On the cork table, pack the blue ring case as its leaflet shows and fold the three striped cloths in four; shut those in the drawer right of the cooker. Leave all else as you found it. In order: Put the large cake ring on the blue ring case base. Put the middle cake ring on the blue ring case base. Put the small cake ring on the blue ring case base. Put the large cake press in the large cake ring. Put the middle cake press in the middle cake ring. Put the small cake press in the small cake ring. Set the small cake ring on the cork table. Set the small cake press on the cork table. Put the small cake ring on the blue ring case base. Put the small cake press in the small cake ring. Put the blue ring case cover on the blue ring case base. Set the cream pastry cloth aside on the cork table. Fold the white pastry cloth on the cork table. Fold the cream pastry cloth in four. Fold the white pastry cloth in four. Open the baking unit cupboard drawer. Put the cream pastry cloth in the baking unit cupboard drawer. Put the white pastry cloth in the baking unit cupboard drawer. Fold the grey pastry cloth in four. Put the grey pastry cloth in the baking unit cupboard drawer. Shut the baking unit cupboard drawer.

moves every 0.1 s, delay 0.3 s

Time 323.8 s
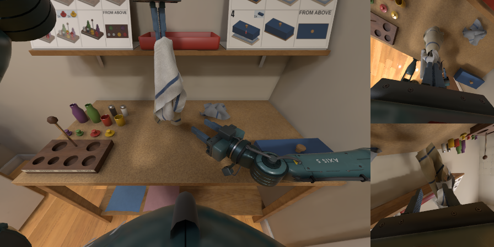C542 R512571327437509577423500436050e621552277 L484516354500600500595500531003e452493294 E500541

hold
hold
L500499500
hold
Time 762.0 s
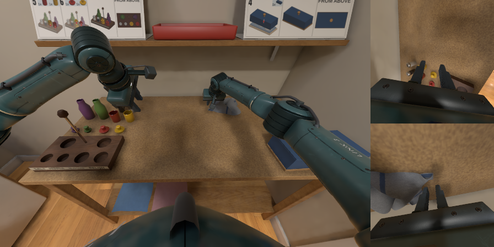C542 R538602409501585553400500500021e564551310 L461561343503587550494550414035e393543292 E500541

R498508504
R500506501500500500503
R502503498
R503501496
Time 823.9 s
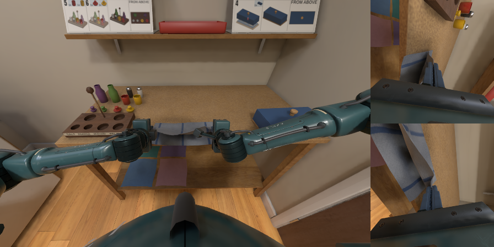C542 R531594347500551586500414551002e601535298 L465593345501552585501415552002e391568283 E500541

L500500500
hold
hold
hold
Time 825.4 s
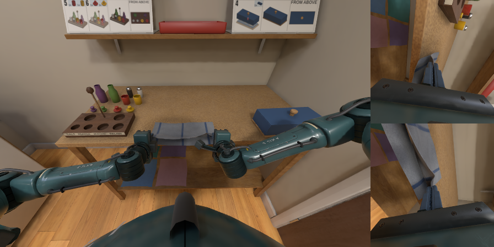C542 R533601344500544590500410544002e600542299 L465601341500544590500410544002e392578276 E500541

R500504499 Le501505495
hold
hold
hold
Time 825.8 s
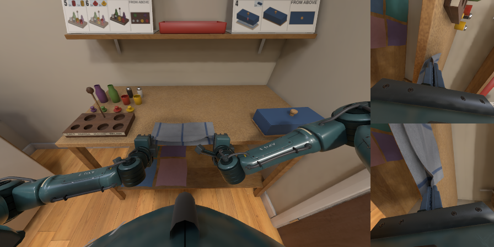C542 R533605343501541591500409541002e599545299 L465605341500541591500409541002e392582273 E500541

hold
R500499500500500500505 L500499500500500500510
R501498500500500500507 L500499500500500500508e501505496
R501498500 L500498500e502507495
R500498499500500500506 L500498499500500500503e502507495
R500498499 Le501506495
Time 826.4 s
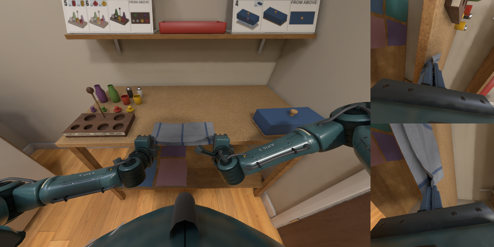C542 R533605343501541591500409541005e599545299 L465604341500541591500409541007e392583272 E500541

R500499499500500500505 L499499500500500500508
R500498499 L500498500e502505496
Le502507494
R501499498 L500500498
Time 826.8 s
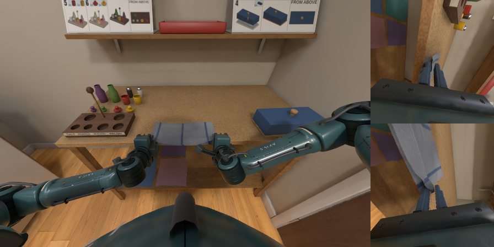C542 R533603343501540592500408540019e599545299 L465604340500541591500409541009e393586270 E500541

R501499497 L499499498e502506494
R500499495 L499499496e502507493
R500499493 L500499494e502507493
R500498491 L500499493e502506492
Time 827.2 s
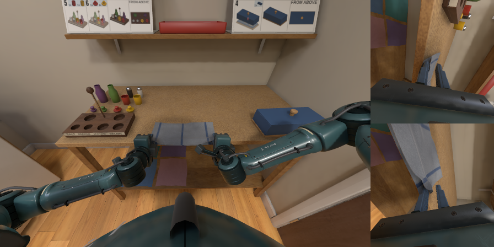C542 R533603342501540591500409540020e599545299 L465603340501541591500409541017e393588267 E500541

R501498490500500500503 L500499492e503507491
R500498489 L500499490e502507491
R501497488 L500500489500500501503e501507491
R500495486501500500500 L500499488e502509487
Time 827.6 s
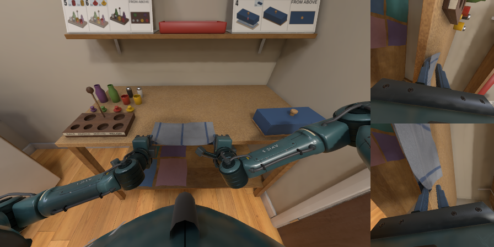C542 R533602339500540591500409540020e600545299 L465603338501541591500409541017e394591264 E500541

R500493485502500500503 L500498486502500500500e503511482
R500492483502500500500 L499498484e503512479
R500491484502500500500 L499498485502500500500e503511480
R500494490 L500499491e503507487
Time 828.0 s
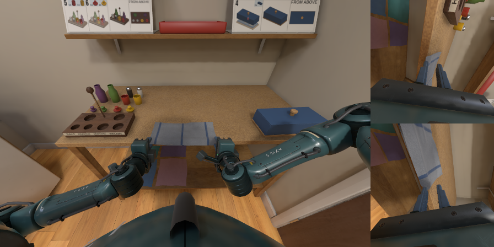C542 R534600333500540592500408540026e599546299 L465602333501540592500408540020e395595258 E500541

L500500497e502503495
Le501500500
L500500500
R498499501500499499500 L500500500501500500500
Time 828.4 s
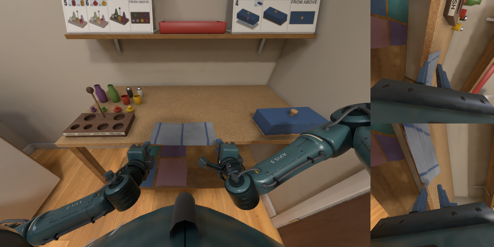C542 R534597328500538593500407538026e599546299 L465601328501538593500407538020e396598253 E500541

R493494505498495495500 L500502501503499500500
R487487509495491491503 L499504502504500500500e502504490
R484484510494489489500 L499506502505500500500e502505487
R483484510494489488500 L499506502506500500500e502505487
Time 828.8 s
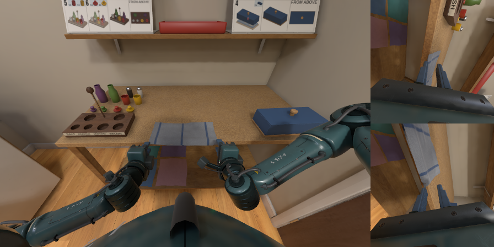C542 R533597328500538592499408538026e599544299 L465601328501537593500407537020e396598252 E500541

R483485511494489488500 L499505502506500500500e502504487
R483485511494489488500 L499505502505500501500e502504487
R483486511494489488500 L499505502505500501500e503504488
R482489512494489489503 L499505502506500500500e503505488
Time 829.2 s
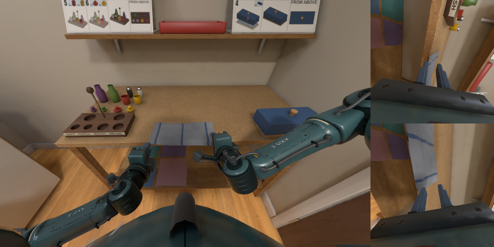C542 R526591333493546588477413544029e597532300 L465603329500529596500404529020e397600246 E500541

R479492513494489489500 L499505502506500500500e503505488
R477495514494489489500 L499505502505500500500e504504488
R476499515494489489500 L499504503505500500500e504504489
R475501516495489490500 L499504502505500500500e504504489
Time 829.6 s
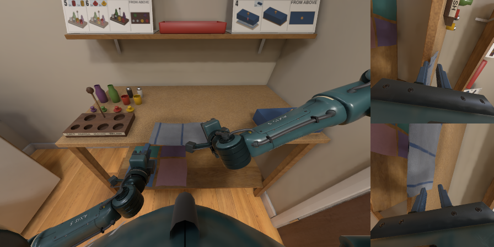C542 R519585338488556582456423546032e593522300 L465605330500522598500402522020e398602241 E500541

R475501516495490490500 L499503502505500500500e505504490
R475501516494490489500 L500502502505500500500e505504491
R475501516494489489503 L500501503505500500500e506505492
R475501516495489489500 L500500503505500500500e506505491
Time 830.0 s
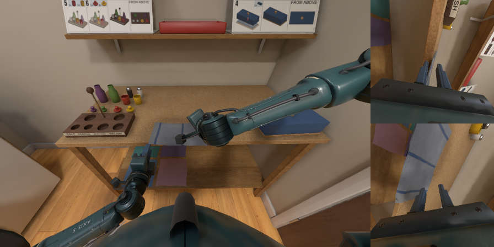C542 R508585345485564575437435543032e584516302 L464607331500514599500401514020e400604237 E500541

R475502516495490489500 L500501503505500500500e508506489
R475502516494490489500 L499501503505500500500e512507486
R476502516494489490500 L500500503505500500500e518510480
R477503515495489490500 L500500503504500500500e526511474
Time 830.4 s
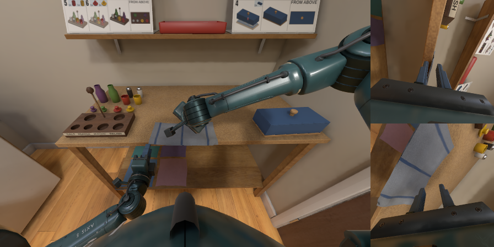C542 R497585351485573567421450537035e572513305 L464608332500507600500400507020e403606233 E500541

R478507514495490490503 L500500503504500500500e535513469
R477509513495491490500 L499502502504500501500e539511468
R478511512496492491500 L499503502e527507480
R479511511496492492500 L499502502e510502494
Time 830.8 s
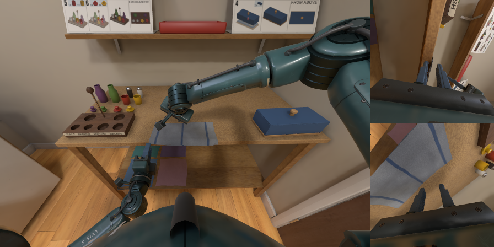C542 R488586357487579560411464529035e563513306 L464608333500501600499400501020e410610226 E500541

R479512512496491491500 L500500504
R478512512496491491500 L500500504
R478512511496492491500 L500500504
R479512512496492492503 L500500504
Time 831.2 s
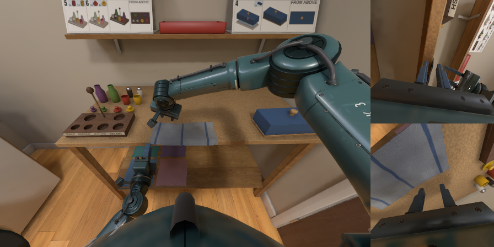C542 R479591363491585552404478519038e550519307 L464608334500497600500400497020e421613218 E500541

R478512512496491492500 L500500504
R480511511496492492500 L500500503
R488507507498495495500
R497502503
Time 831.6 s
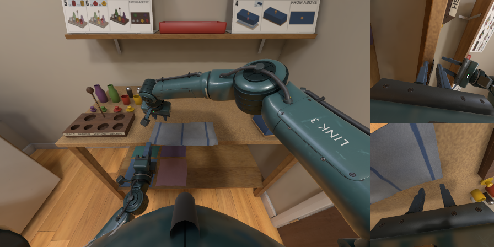C542 R468597368497589545400494506041e531532305 L464608336500497600500400497020e421613219 E500541

hold
hold
hold
hold
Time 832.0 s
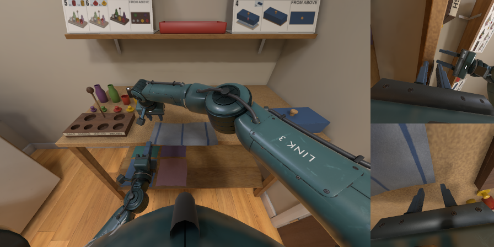C542 R464599370500591542400500500041e524537302 L464608337500497600500400497020e421613220 E500541

R499505500e500512500 L500499502e500501500
R498510500e499521500 Le500501503
R497514500e500527498 L500498503
R499512501e499527498 L501498503
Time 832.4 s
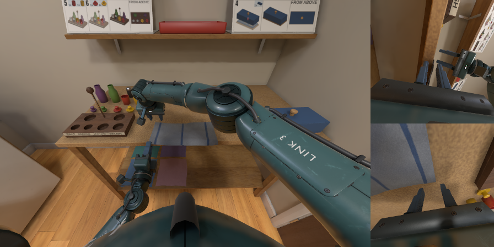C542 R464599370500590543400500500041e524538303 L464608337500497600500400497020e421613220 E500541

R501511500e499520498 L501498503e505501500
R502507501e500511499 L500499502e507502498
R501505501 L500498501e508502496
R500505500 L500496500e508502496
